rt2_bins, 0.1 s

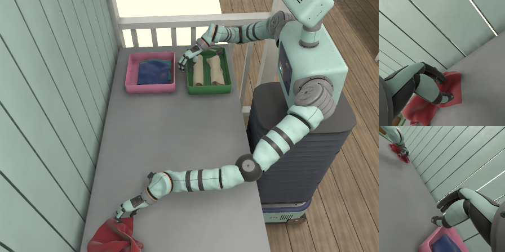R 490 -159 192, 32 19 -93, 81 46 37, 21, tips 13 22 105, 18 56 105, 3 56 105. L 719 469 41, 36 19 -91, -80 -43 -41, 32, tips 13 -17 104, 18 -62 105, 3 -62 105. Base. Camera 483 920 1067, 0 -65 -76, -100 2 -2

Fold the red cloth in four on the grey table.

0 128 128 128 128 128 128 187 128 128 128 128 128 128 128 128 128 130 128 125 128 128 128 153 128 128 128 128 128 128 128 128 128 128 128 128
